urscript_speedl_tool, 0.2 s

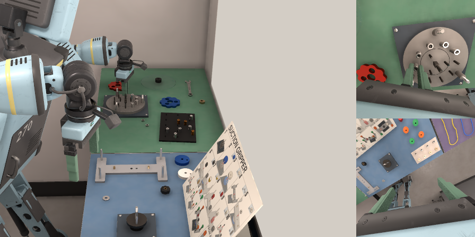R -192 657 931, 0 100 0, -23 0 -97, 110. L -198 998 1969, 0 100 1, -24 1 -97, 12. Base. Camera 1047, 2 50 87, 100 -4 0

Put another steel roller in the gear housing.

speedl(in_tool([0.000, 0.000, 0.000, 0.00, 0.00, 0.00]), a=5) # right
rq_move(0) # right
speedl(in_tool([0.000, 0.000, 0.019, 0.00, 0.00, 0.00]), a=5) # left
rq_move(255) # left
set_base([0.000, 0.000, 0.00])
